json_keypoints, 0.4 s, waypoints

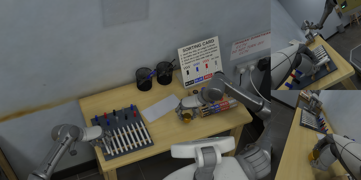R 507 -180 43, 0 0 -100, 50 87 0, 32, tips 15 26 134, 26 74 135, 6 74 135, -11 43 66. L 508 237 48, -2 -31 -95, -2 95 -31, 4, tips 17 -43 134, 25 -64 136, 7 -64 135, -11 -44 64. Base. Camera -451 394 1602, 60 -20 -77, -35 -94 -3
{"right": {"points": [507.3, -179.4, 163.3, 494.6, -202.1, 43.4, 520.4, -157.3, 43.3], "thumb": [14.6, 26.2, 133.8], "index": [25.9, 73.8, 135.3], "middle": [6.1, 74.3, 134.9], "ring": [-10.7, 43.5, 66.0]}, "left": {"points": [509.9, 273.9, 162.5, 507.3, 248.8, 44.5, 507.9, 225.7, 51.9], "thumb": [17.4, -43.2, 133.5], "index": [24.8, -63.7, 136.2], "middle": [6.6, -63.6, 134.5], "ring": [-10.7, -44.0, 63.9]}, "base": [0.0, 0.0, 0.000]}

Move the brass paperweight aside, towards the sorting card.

{"right": {"points": [589.2, -178.8, 174.2, 579.9, -195.1, 54.2, 598.6, -162.9, 54.1], "thumb": [17.3, 55.9, 123.8], "index": [23.8, 57.9, 130.4], "middle": [6.2, 60.7, 129.7], "ring": [-10.7, 45.0, 61.1]}, "left": {"points": [561.6, 171.8, 196.3, 531.0, 138.9, 84.6, 535.9, 120.4, 90.5], "thumb": [19.5, -70.1, 120.9], "index": [22.5, -46.3, 129.2], "middle": [5.8, -52.0, 128.7], "ring": [-10.7, -45.5, 60.5]}, "base": [-0.1, 0.0, 0.000]}
